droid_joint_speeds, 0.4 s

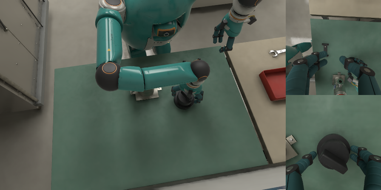R joints 113 50 -82 105 -84 83 -152, 463 -60 46, 0 0 -100, 62 78 0, 85, tips 0 -51 146, 12 50 147, -12 50 146. L joints 143 70 -88 121 -56 86 63, 367 117 214, -1 -1 -100, 96 -27 0, 30, tips 0 24 145, 12 -23 146, -12 -23 147. Torso joints 414. Base. Camera 681 -364 833, -36 15 -92, 41 91 -1

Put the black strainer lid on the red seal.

[0.00, 0.00, 0.00, 0.00, 0.00, 0.00, 0.00, 0.43, 0.000, 0.010, 0.000, 0.000, -0.016, 0.000, 0.000, -0.016, 0.000, 0.00, 0.00, 0.00, 0.00, 0.00, 0.00, 0.00, 0.76, 0.000, 0.000, 0.000, 0.000, 0.000, 0.000, 0.000, 0.000, 0.000, 0.000, 0.000, 0.000, 0.000]
